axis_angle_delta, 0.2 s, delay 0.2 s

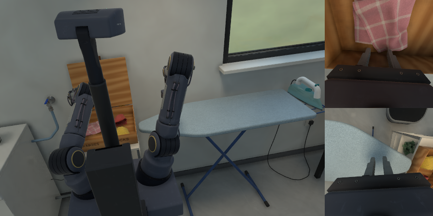R 400 -318 1042, 0 0 -100, -18 98 0, 20. L 609 246 884, -4 7 -100, -100 -1 4, 44. Base. Camera -693 -93 1745, 84 -13 -53, -19 -98 -7

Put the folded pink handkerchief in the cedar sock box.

right position: 0.0 0.0 0.0
left position: 0.1 0.0 -0.2; rotation: -0.80 0.16 -0.58 0.1
base: 0.0 0.0 0.0
